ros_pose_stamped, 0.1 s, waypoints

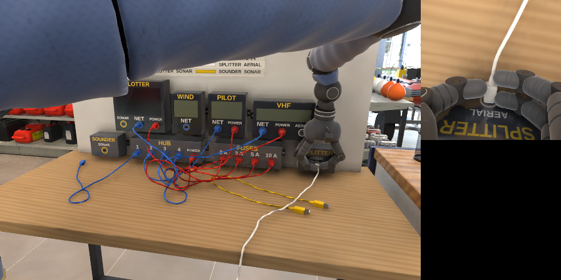R 902 -626 40, 13 1 -99, -11 99 0, 7, tips 0 -16 158, 15 12 158, -15 16 160. Base. Camera -103 -538 413, 93 26 -28, 27 -96 0
pose: {position: {x: 0.9024, y: -0.6258, z: 0.0402}, orientation: {x: -0.057, y: 0.996, z: 0.003, w: 0.063}}
gripper: {position: 0.0074}
thumb: {thumb_x: 0.0000, thumb_y: -0.0162, thumb_z: 0.1581}
index: {index_x: 0.0152, index_y: 0.0117, index_z: 0.1584}
middle: {middle_x: -0.0152, middle_y: 0.0157, middle_z: 0.1598}
base: {forward: 0.0000, left: 0.0000, turn_left: 0.000}

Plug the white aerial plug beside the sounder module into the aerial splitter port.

pose: {position: {x: 0.8927, y: -0.6285, z: 0.0802}, orientation: {x: -0.059, y: 0.996, z: 0.004, w: 0.064}}
gripper: {position: 0.0187}
thumb: {thumb_x: 0.0000, thumb_y: -0.0211, thumb_z: 0.1582}
index: {index_x: 0.0152, index_y: 0.0198, index_z: 0.1599}
middle: {middle_x: -0.0152, middle_y: 0.0197, middle_z: 0.1599}
base: {forward: 0.0000, left: 0.0000, turn_left: -0.001}
